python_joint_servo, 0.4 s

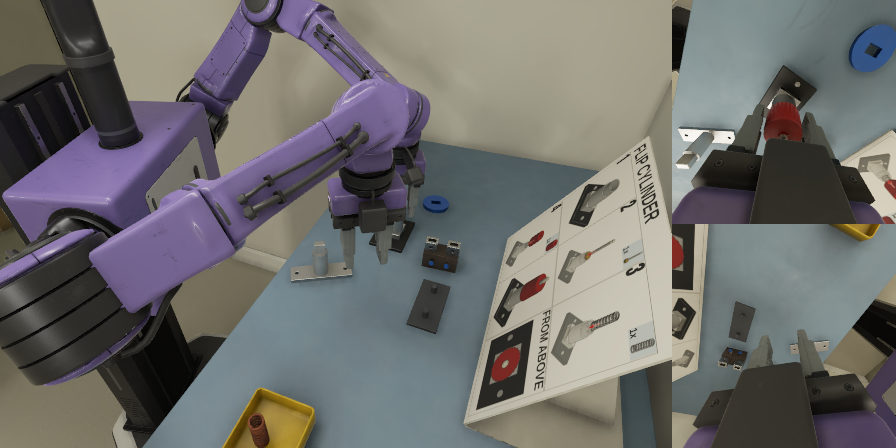R joints 131 36 71 99 86 112 -86, 465 -127 162, 0 0 -100, -96 -29 0, 38. L joints 147 11 31 95 -8 -73 153, 507 114 68, 0 0 -100, 99 12 0, 55. Torso joints 569. Base. Camera 494 -570 574, -12 77 -62, 99 13 -3
right.servo_j([2.289, 0.635, 1.237, 1.727, 1.503, 1.960, -1.501])
right.gripper.move(0.038)
left.servo_j([2.559, 0.184, 0.539, 1.664, -0.133, -1.274, 2.676])
left.gripper.move(0.055)
torso.move(0.569)
base.move(0.000, 0.000, 0.000)

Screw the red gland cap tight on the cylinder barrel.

right.servo_j([2.289, 0.636, 1.238, 1.728, 1.503, 1.959, -1.501])
left.servo_j([2.573, 0.162, 0.517, 1.665, -0.102, -1.266, 2.745])
